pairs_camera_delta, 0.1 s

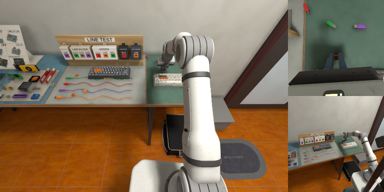R 142 -203 969, -3 32 95, 100 -6 5, 15. Base. Camera 635, 0 -65 -76

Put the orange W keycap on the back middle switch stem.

position x=-1 y=-14 z=-26 rotation rx=+0.0 ry=+5.2 rz=+6.1 grip=-3
